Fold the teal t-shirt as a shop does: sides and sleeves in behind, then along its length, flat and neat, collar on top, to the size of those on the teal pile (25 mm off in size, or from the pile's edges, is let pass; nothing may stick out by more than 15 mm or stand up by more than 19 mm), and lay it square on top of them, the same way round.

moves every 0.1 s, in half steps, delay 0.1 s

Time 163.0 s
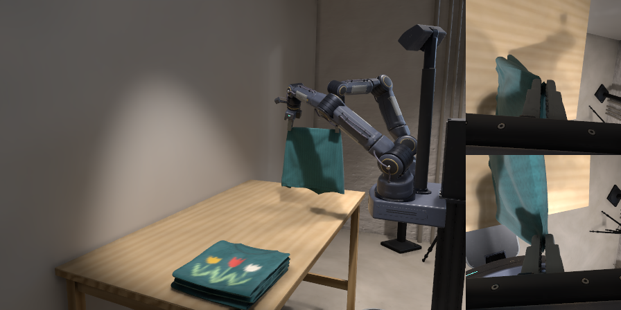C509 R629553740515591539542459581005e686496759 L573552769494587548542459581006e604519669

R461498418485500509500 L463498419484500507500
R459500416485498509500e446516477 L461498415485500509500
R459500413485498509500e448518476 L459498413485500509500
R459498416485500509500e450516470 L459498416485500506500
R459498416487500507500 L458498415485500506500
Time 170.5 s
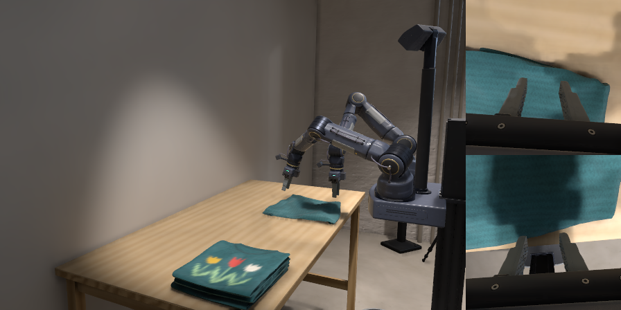C509 R627632728502600499547500589042e661518773 L567631760476596513546500589042e597543684

R469488414498500496500 L460486419e473482432
R471488415497500495500 L460484422e478482434
R473490419497500495500 L463484427
R474490423497500498500 L464486430
R478490428497500498500e466522463 L466488434
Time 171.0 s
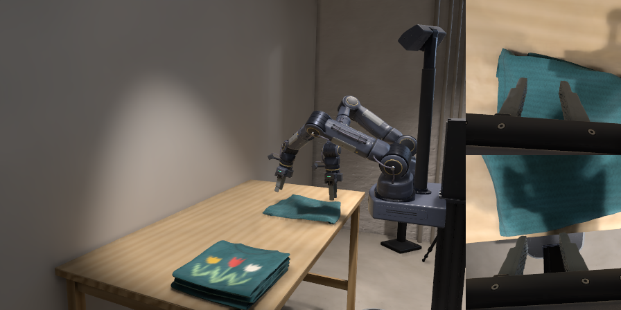C509 R619630705507600497547499588042e648522760 L556628739477596513546500589042e591537666

R478490434497500498500 L469488439
R481492444498500496500 L474488449
R483492453 L480490458
R491494473 L489494476
hold
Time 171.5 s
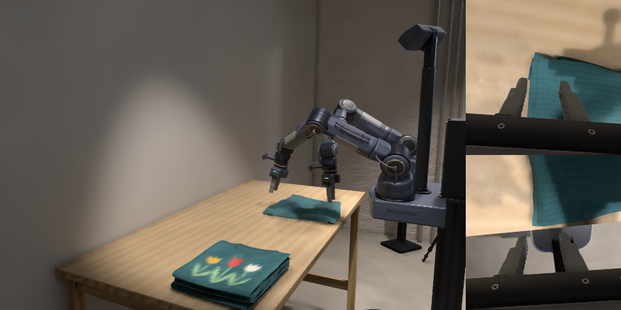C509 R613628690509599496547499589042e641526750 L548625725477596513546500589042e589533654

hold
hold
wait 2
R503500502 L504498501
hold
L503498502
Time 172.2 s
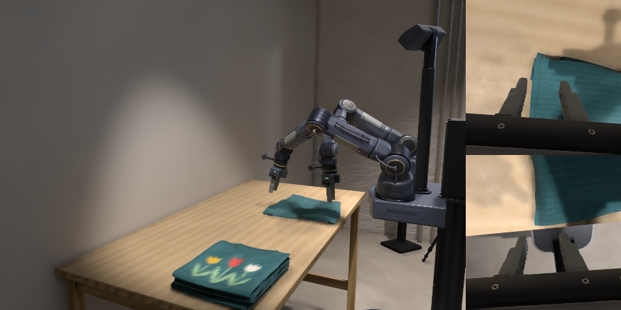C509 R613628690509599496546500589042e641526749 L548625725477596512546500589042e589533653

hold
hold
hold
R507518501 L497518507503500502500
R510536500501500498500 L490540512506500505497e488530508
R510546500502500497500 L488550516507500508500e486536512
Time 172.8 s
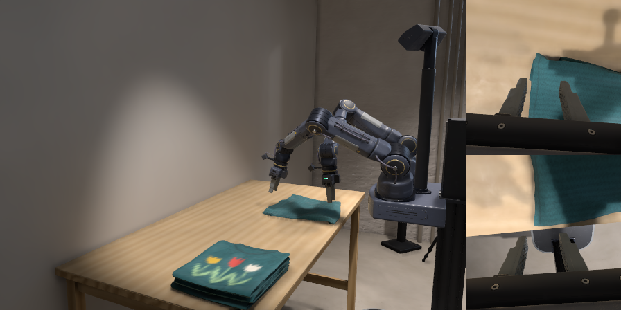C509 R613629690509600496547500588042e641527749 L548627726476596513546499589042e589534654

R510544500504500498497 L488550516508500509500
R512544502 L486548517508500509500
R513544500503500500500e483528489 L485546516508500509500
R510544500504500498496 L486546517508500509500
R508544499 L489546514509500507500
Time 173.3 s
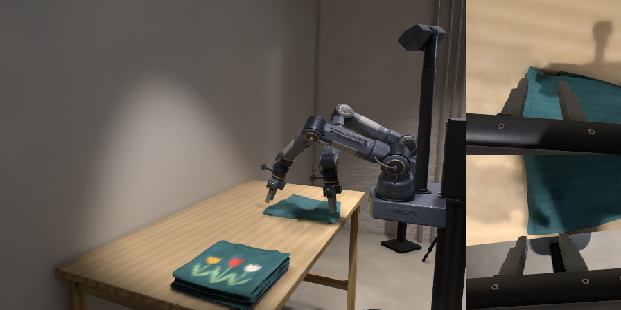C509 R616641690511599499546496589042e636533746 L544640730470593520546497589039e586542658

R507544501 L494546508
R504540501 L498542503
R502532501 L502532501
R500520500 L503518500499500502497
R503512500 L503512500499500502496
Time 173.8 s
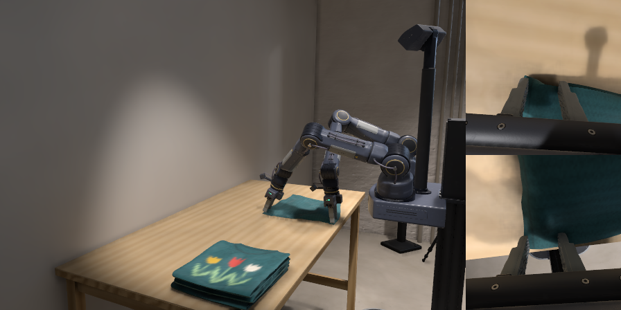C509 R617653690512599500546495588038e632540742 L542652733467591523547495588039e585550662

R503508500 L503508500502500501508
hold
hold
hold
hold
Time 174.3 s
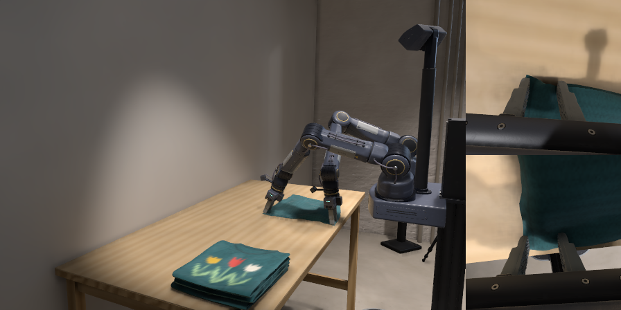C509 R617654690511599499546495588037e632541742 L542653733465591524547495588037e585550663

hold
R503506502501500498495 L504506501500500497496
R505506504501500498490 L505506504500500497490
R506506505500500500490 L505506504500500500490
R507506508 L506506505
R507506508 L506506505501500498500
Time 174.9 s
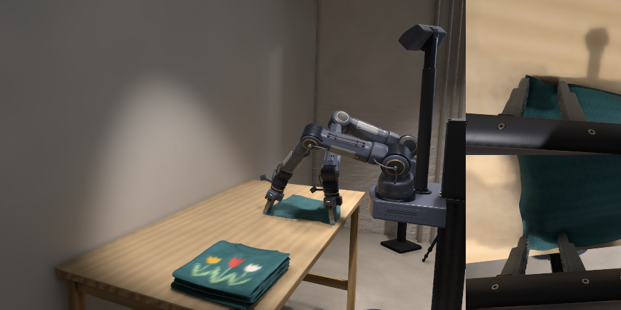C509 R617654690511599499546495588038e632540742 L542653733466591523546495588035e585550663

R507506508501500498490 L506504505501500498492
R507506508 L506504505
R507506508 L508506506
R507506508 L508506506
R507506508501500498490 L508504506
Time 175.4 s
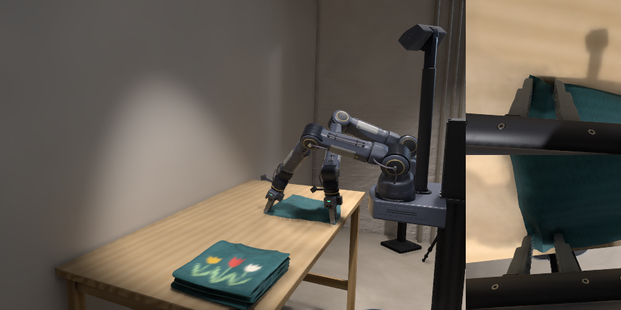C509 R617654691511599499546496589026e632540743 L542653734465591523547495588028e585550664

R507506508501500498492 L506504505500500497492
R507506508 L506504505500500497490
R507506508500500500496 L506504505
R507506508 L506504505
hold
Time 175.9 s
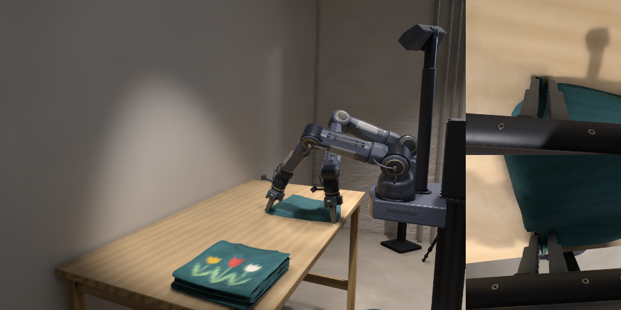C509 R618654693511599499546495589011e633540744 L543653735466591523546495588010e585550665

L506504502
R505506504501500498495 L506504502501500498495
R505506504501500498495 L506504502501500498495
hold
L504504501500500500500
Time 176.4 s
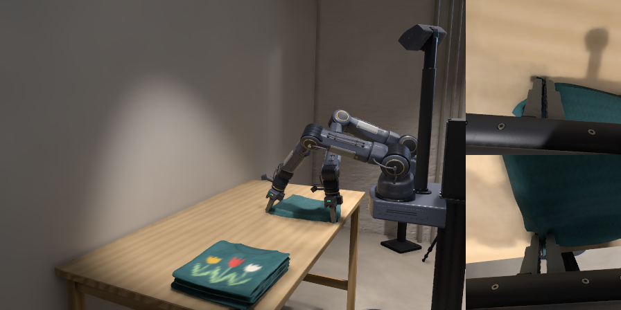C509 R618654693511599499546495589007e633539744 L543653736466591523546495588004e585550665

hold
hold
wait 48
R506498505e501502508 L504496501
R507488508e504496511 L506486505
R507476511e510484516 L508472509
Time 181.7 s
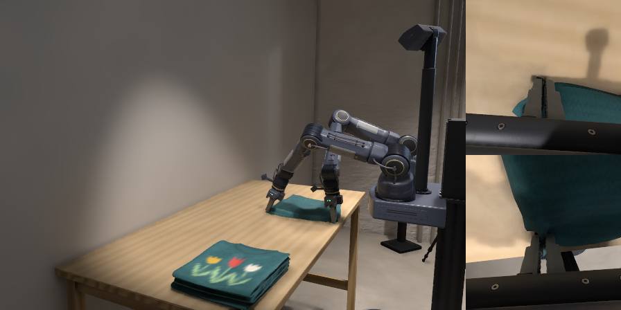C509 R618653694512599499546495589006e633539745 L543653736466591523546495588004e586550665

R509462515499500502500e517474524 L510460513499500502500
R512450520e523466532 L510450516
R514442524499500502500 L512444520497500500500
R514436527 L514436521
R514434527497500500500 L515434522497500500500e510476503
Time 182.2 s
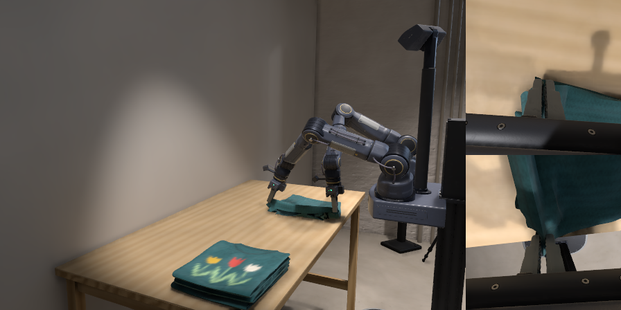C509 R621641699511599498546496589006e638531751 L546641740466591522546496588004e588544666

R516432528497500500500 L514432524e512476504
R515430530 L514432524499500502500e514474508
R514434527499500502500 L512434523498500503500e514476508
R514438524 L514438521
R512444523497500500500 L511444519
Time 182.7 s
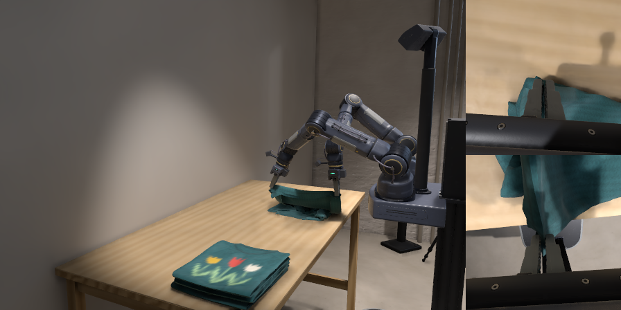C509 R624622707509600496546499589006e653517762 L549622747464591520546499589004e592535667

R512454520 L510452516497500500500
R509464515 L508464512
R507474511 L508472509
R505486504 L505486504
hold
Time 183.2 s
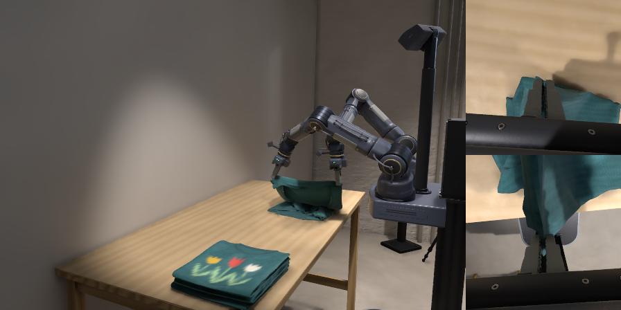C509 R626613710509599495546500589006e660513765 L551613750464591519546500589004e594532669

hold
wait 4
L501498496
hold
hold
hold
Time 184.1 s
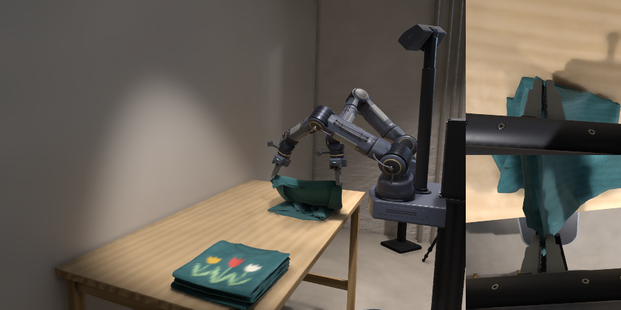C509 R626613711510599495546500589006e661513766 L551613750464591519546500589004e594531668

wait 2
B500499500
B500494500
B499484500
B499472500
R505498504499500502500 L506498505 B499460500
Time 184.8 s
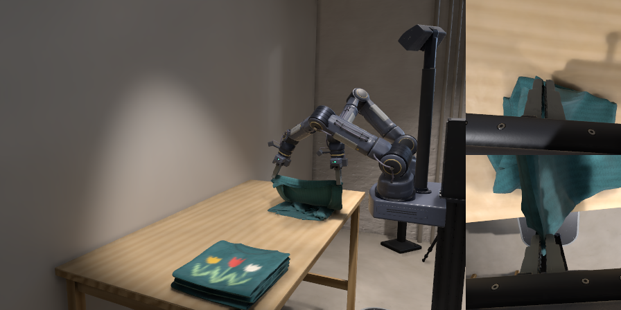C509 R629613715510599496546499589006e664513771 L554613754464591519546499589004e598531674

B499451499
B498443499
B498438499
B498433500
B498434500
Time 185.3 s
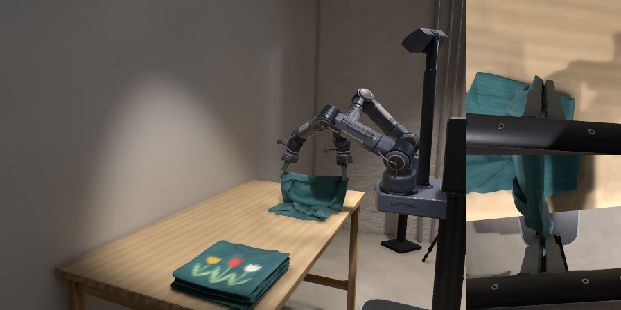C509 R642613739509599495547500589006e676513792 L567613779464591519547500588004e609531695

B498435500
B498439499
B498443499
B498451499
B499462500
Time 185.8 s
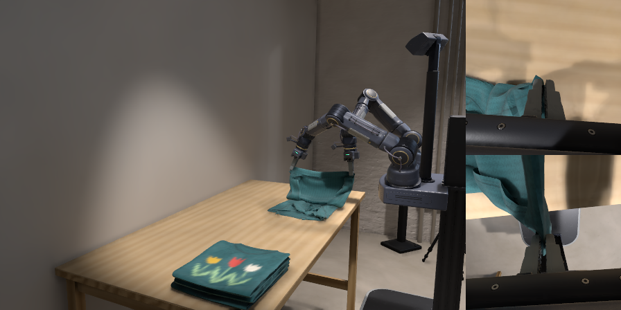C509 R660613771509599495547500588006e694513825 L585613810464591519547500588004e628531728

B499473500
B500484500
hold
hold
hold
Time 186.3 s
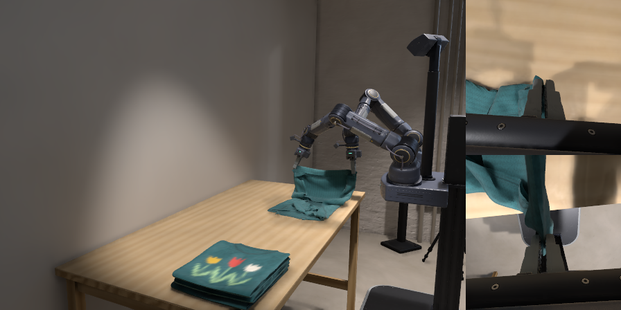C509 R663613777509599495547500588006e698513832 L588613817464591519547500588004e631531735

hold
hold
hold
hold
hold
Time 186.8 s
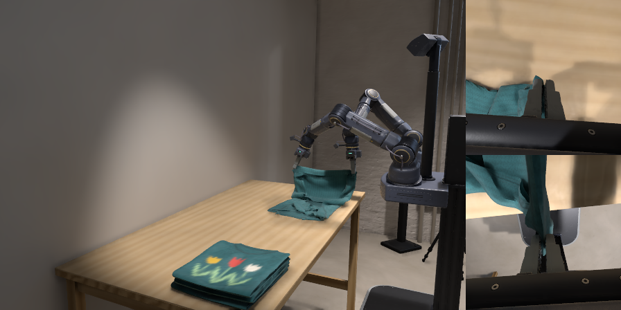C509 R663613777509599495547500588006e698513832 L588613816464591519547500588004e631531735

L501498498
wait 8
R502490501 L502490501
R503478505 L503478505
R504466511 L504464511
R503456515 L505454517
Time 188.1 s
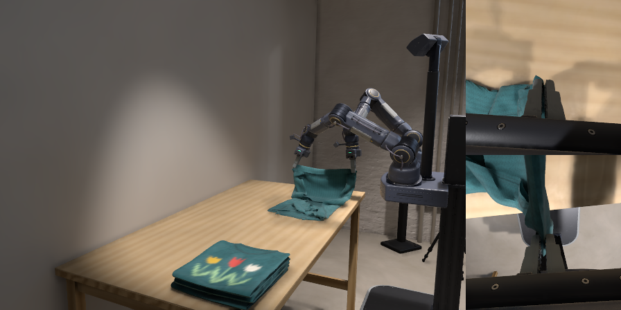C509 R663610778509599495547500588006e701511833 L588610817464591519547500588004e632530735

R502446517 L503446518
R503444518 L503444518
R503452515 L503450515
R503462512 L504458514
R502472507 L504472508
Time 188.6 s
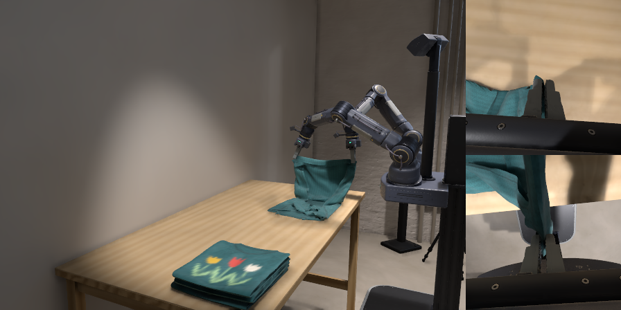C509 R664598782509599495547500588006e709506834 L589598821464591519547500588004e635528737

R502482504 L503482505
R503492502
L500496500
hold
hold
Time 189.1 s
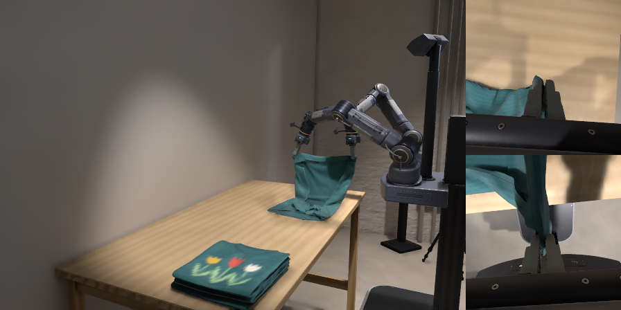C509 R664594783509599495547500588006e712505834 L589594823464591519547500588004e636527739

hold
hold
R502498497
R501498496
hold
R501500498
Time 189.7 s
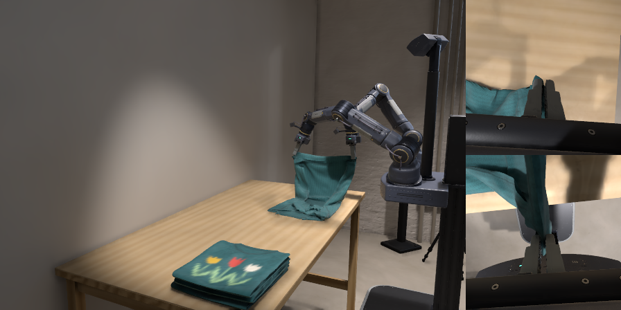C509 R664594783509599495547500588006e712505834 L589594823464591519547500588004e636527739

hold
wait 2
B500496500
B500483500
B500467500
B500455500
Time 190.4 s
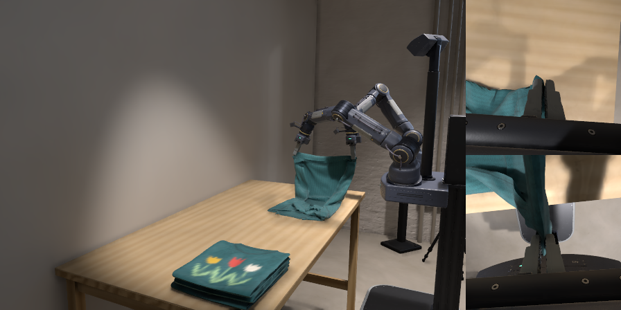C509 R665594786509599496547499588006e715505840 L590594826465591520547499588004e639527745

B500450500
B500452500
B500461500
B500478500
L499498492
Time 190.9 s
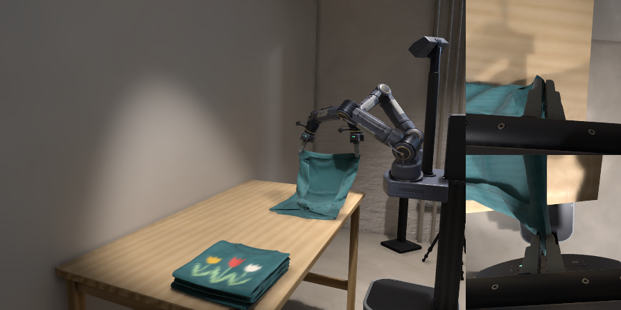C509 R677594808509599495547500588006e725505859 L602594848464591519547500588004e649527764

hold
hold
hold
hold
hold
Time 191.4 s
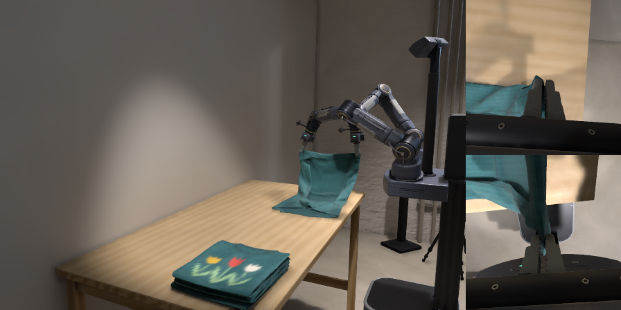C509 R677594808509599495547500588006e725505859 L602594848464591519547500588004e649527763

hold
hold
hold
hold
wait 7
R503506502 L505504504
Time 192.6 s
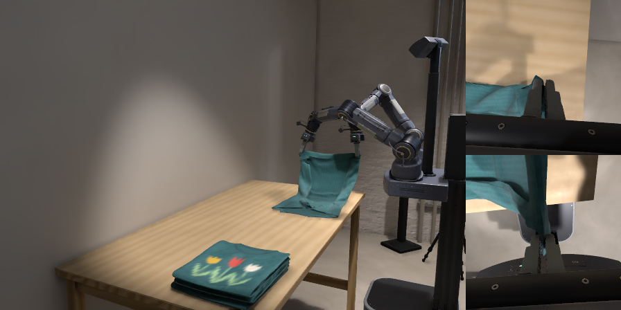C509 R677594808509599495547500588006e725505859 L602594848464591519547500588004e649527763

R505514509 L508514509
R509526517 L510526516
R514536524 L512536523
R517550529 L516548531
R518560538 L520558539
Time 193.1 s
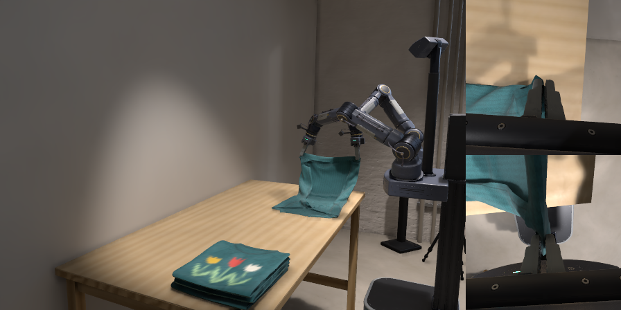C509 R679603813509599495547500588006e725506862 L604602853464591519547500588004e649531769

R520568542 L522566543
R523572544 L523570544
R525572546e489528530 L522572543
R525574546e488532531 L522572546
R524574547 L524574547
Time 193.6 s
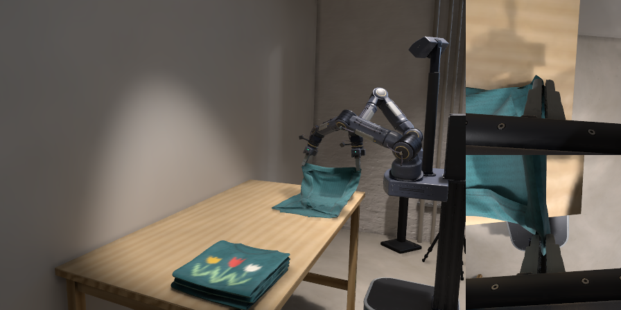C509 R685622825509599495547500588006e723512868 L610621865464592519547500588004e652544782

R522574546 L525572546
R522570543 L522568543
R520568542 L522566540
R520562539 L520562536
R520558536e487536523 L518556535
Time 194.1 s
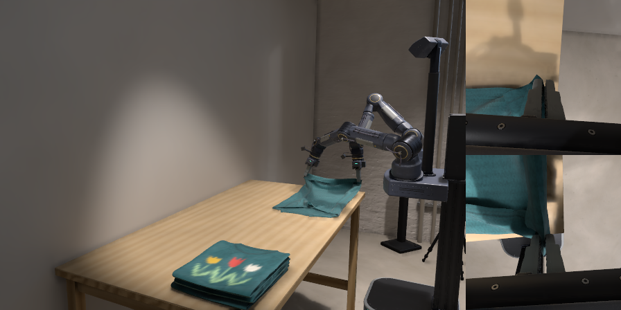C509 R690639836509599495547500588006e720519873 L615639876464592519547500588004e657558792

R516548531e491534521 L516548531
R513540526e492528517 L514538524
R510530516e491522511 L511528519
R507518511503500500508 L507518511502500501510
R505510509504500498500 L508510506504500498500
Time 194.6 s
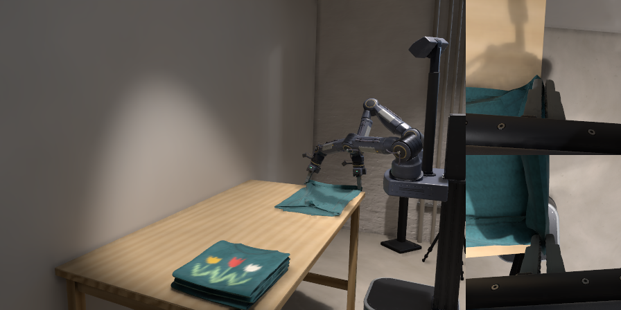C509 R693651843509599495547500588007e717527878 L618650883464591519547500588004e668576802

R504502508508500496514 L506502505508500496516
R504500508512500494500 L506500505511500496500
R504500508512500494508 L505498507512500494500
R508502512513500493500 L507498511515500491500
R512504517517500491500 L512502514517500491500
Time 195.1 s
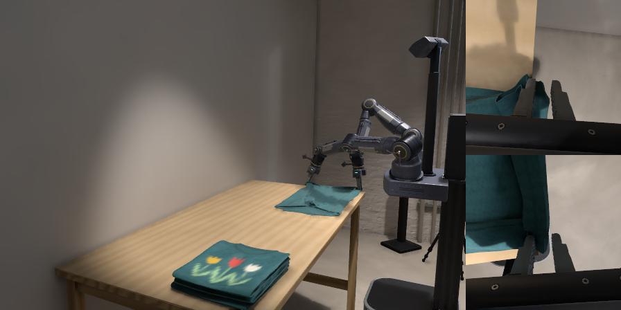C509 R695652847514599504546490588022e713527875 L620651886469591528546489588020e664574799

R513508518517500491500 L513506518517500491500
R514510521516500493500 L514508521516500493503
R516512525515502491500 L515510522515500494500
R514510524513500493500 L515508522513500493500
R512502520512500494500 L512502517512500494500
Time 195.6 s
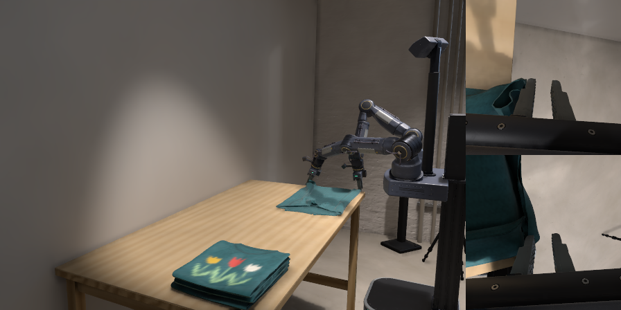C509 R698654852521596517546475585022e708528871 L623653892474588539545475586023e663576798

R510490513508500496504 L510490513509500495503
R506466505503500500500 L505464507503500500500
R500440497496500502508 L501438498495500503504
R494418482489500507500 L494416482489500507500e488444490
R486410466485500509512e576442504 L488408464485500509506
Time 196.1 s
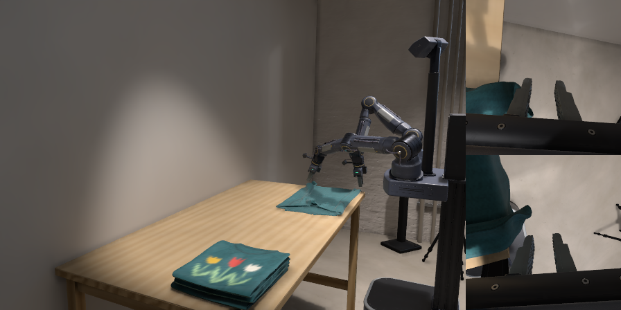C509 R698643854521596517546475585030e716519870 L624643894475588540545474586030e662570798

R478414454484500507500 L478412451484500507500
R474424449484500507500 L476422447484500507500
R482450465489500504500 L483450463489500504500
L495480483
R500500497
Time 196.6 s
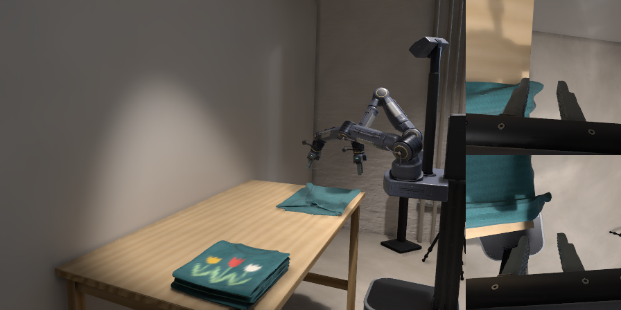C509 R694628845516598507546486587036e727511869 L619627885470590530546486588036e658556793

L501500498
hold
hold
hold
hold
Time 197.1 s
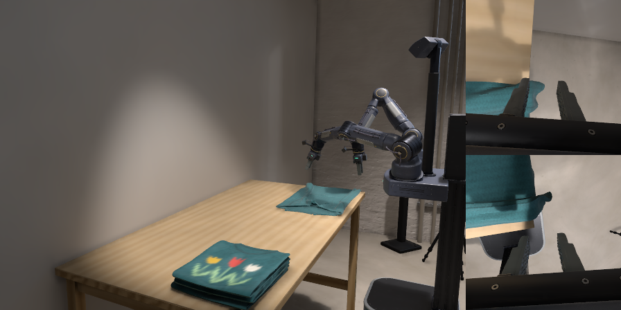C509 R694628845516598507546486587036e727511869 L619627885470591530546486588036e658557793

hold
hold
hold
B500501500
B500507500
B500519499
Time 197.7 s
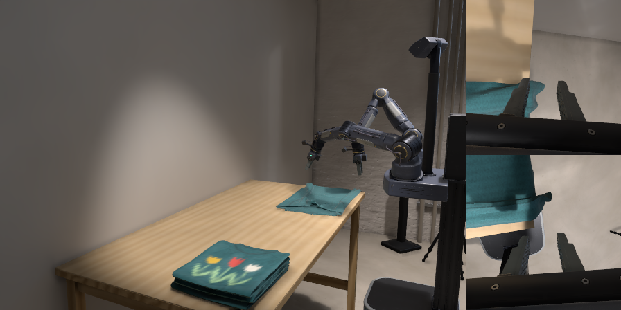C509 R694628845516598507546486587036e727511868 L619627884470591530546486588036e658557792

B500533499
B501544499
B501553499
B501560499
B501564499
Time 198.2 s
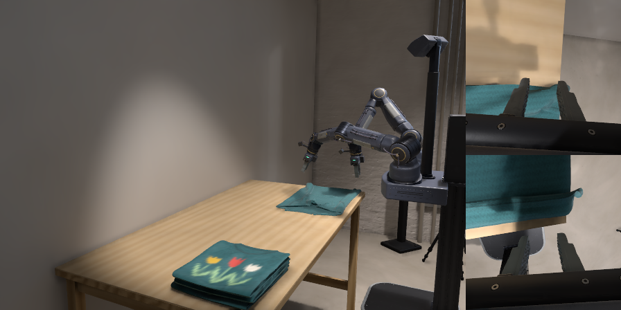C509 R684628826516598507547486587036e718511853 L609627866470591530546486587036e649556777

B501564499
B500562499
R503498500 B500557499
B501550499
B501540499
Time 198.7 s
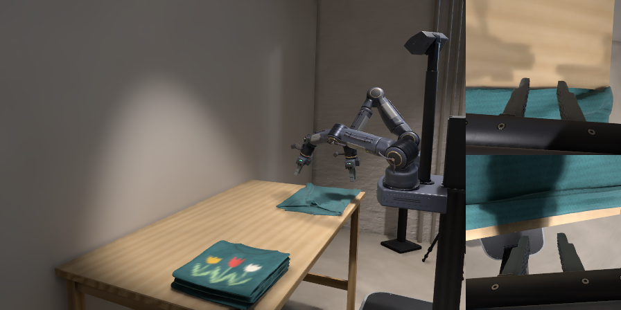C509 R669628797516598507547486587036e703511824 L594627838471590531547486587036e634557749

B500529499
B500516500
hold
hold
hold
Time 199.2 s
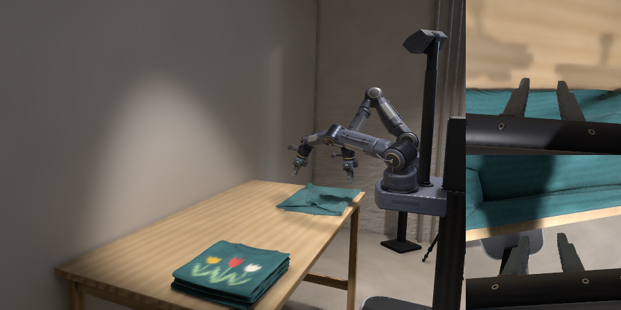C509 R664628789516598507547486587036e697511813 L589627829471591531547486587036e628557737

hold
hold
hold
hold
R500496500500498500500 L500498484497506500503
R499494504499494502500 L499498469497514500506
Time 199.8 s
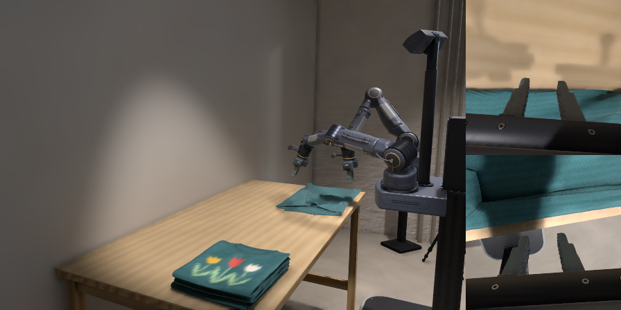C509 R664628789516598507547486587036e697511813 L589627829471591531547486587036e628557737

R498494506499492502500 L498496460496518499500
R499494507499492502500 L498496458494518501510
R497492510499492502500 L498498455493520499500
R497492510499492502500 L497498449493524499505
R497492510499490502500 L497496446493526499500
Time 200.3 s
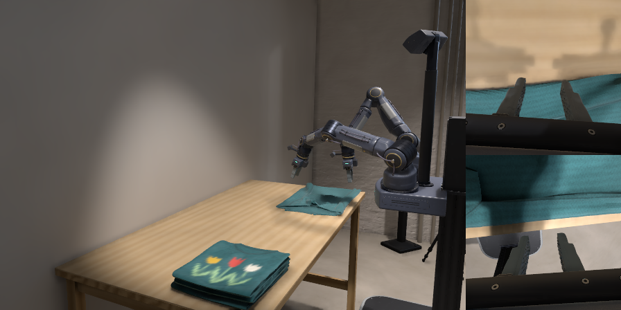C509 R663626792514599507541488590036e700510814 L589627819476592530562490578051e619549726

R497492510499490504500 L497496443492526501505
R498490512499490504500 L496498441492526501500
R498490512499488502500 L498498439490528500506
R497490513499488502500 L497496433490530500500e471492446
R494490513498488503497 L497498433490530500505
